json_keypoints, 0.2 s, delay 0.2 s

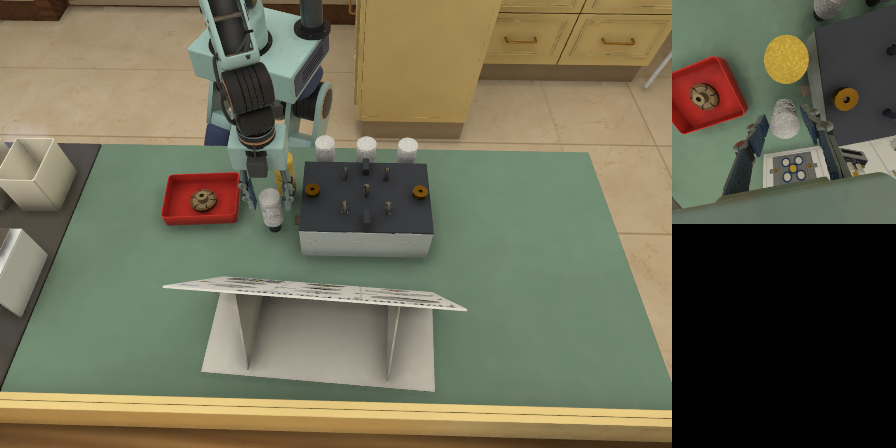R 366 238 98, 1 0 -100, -37 93 0, 58. Camera 838 583 858, -51 -22 -83, -39 92 0
{"arm": {"points": [365.6, 237.8, 218.2, 380.9, 201.5, 98.4, 351.8, 273.7, 98.1]}}

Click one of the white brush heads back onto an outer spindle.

{"arm": {"points": [365.5, 237.8, 218.1, 375.4, 215.1, 98.2, 357.3, 260.2, 98.0]}}
